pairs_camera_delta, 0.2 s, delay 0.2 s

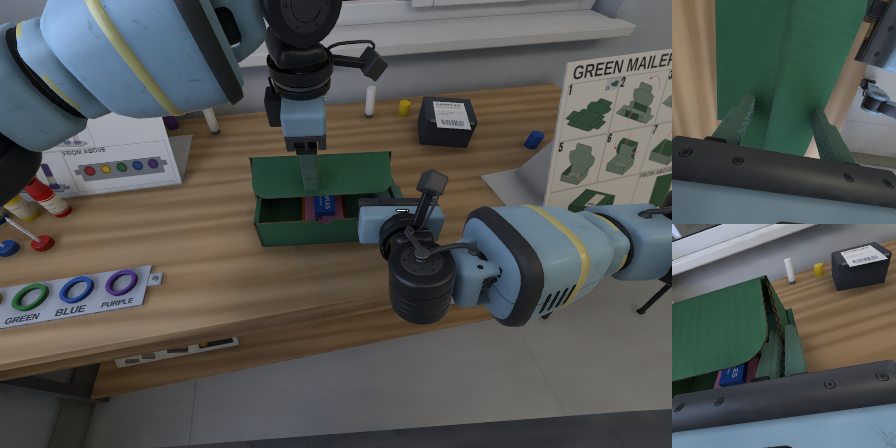R 84 -65 473, -4 -62 78, 100 -1 5, 5. L -38 -91 418, 0 55 84, 7 83 -55, 66. Base. Camera 1205, 0 -62 -79

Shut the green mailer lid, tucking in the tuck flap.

R: position x=+3 y=+22 z=-27 rotation rx=-1.4 ry=+0.5 rz=-0.1 grip=-5 | L: position x=-2 y=+3 z=+14 rotation rx=+0.2 ry=-0.1 rz=-0.1 | base forward=+0 left=+0 turn_left=+0.0
